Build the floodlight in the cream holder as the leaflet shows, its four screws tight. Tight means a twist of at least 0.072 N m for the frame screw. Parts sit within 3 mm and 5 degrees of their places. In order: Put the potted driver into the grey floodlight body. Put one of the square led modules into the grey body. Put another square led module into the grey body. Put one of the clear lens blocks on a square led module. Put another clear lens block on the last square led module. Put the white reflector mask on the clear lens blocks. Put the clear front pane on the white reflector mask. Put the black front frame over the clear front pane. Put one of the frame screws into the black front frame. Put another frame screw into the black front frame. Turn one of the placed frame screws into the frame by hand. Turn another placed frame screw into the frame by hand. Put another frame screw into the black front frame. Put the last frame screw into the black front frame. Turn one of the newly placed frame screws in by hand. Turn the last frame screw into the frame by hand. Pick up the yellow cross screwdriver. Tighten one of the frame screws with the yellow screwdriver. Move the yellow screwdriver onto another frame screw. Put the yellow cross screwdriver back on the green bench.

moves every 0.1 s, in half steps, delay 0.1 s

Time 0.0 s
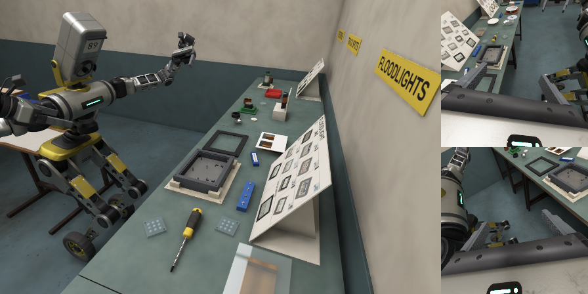C530 R374580426552553567578504437110e283589391 L452560539490547412408530526110e417589610

hold
B503500500
B510500499
B520500498
B530500497
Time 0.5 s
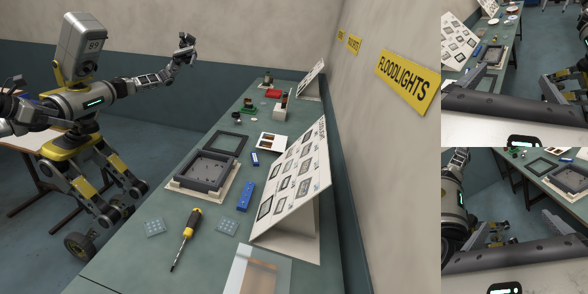C530 R376580425552553567578504437110e285589391 L454559538490547412408530526110e419589609

B539500496
B547500495
B554500495
B559500495
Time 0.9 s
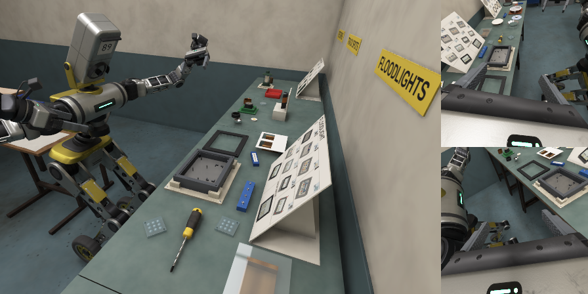C530 R392580418553553566577504436110e299589386 L472559530489547413409530528110e435589602

B563499494
B565499493
B566500493
B566500494
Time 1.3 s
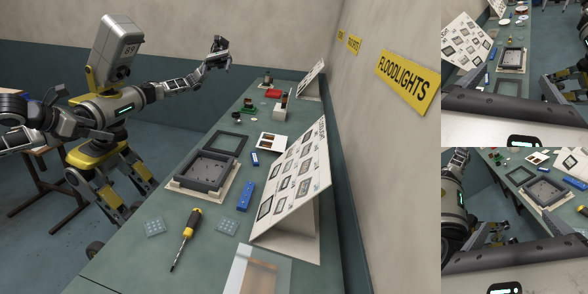C530 R420580405554553565575504434110e329589374 L503560515487547413409530530110e470589587

B564500494
B561499494
B556499495
B550500495
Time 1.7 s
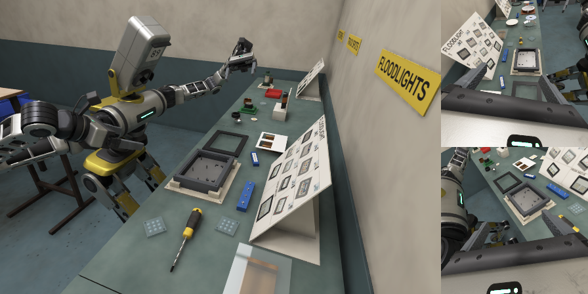C530 R442580395555553564574504433110e347589367 L526560504486547413410530531110e491589578

B543500496
B534500497
B525500498
B515500498
